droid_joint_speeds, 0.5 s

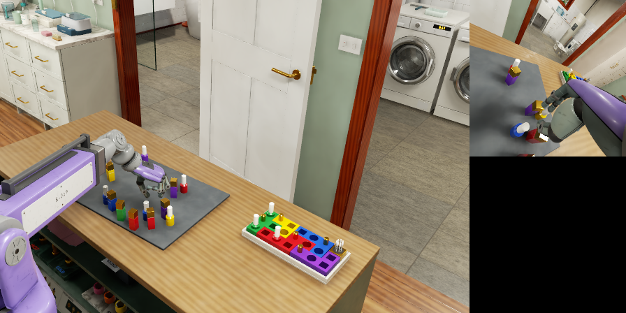R joints -36 83 27 -34 -66 68, 569 264 122, 0 0 -100, 92 -39 0, 24, tips 15 28 122, 24 67 123, 6 67 122, -8 31 78, -18 32 70. Torso joints 702. Base. Camera 9 -794 982, 55 66 -52, 78 -62 5

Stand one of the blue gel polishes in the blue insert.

[-0.10, -0.03, 0.007, -0.06, -0.07, 0.17, 0.74, 0.000, 0.000, 0.000, 0.000, 0.000, 0.000, 0.000, 0.000, 0.000, 0.000, 0.000, 0.000, 0.000, 0.000, 0.000, 0.000, 0.000, 0.000, 0.000]
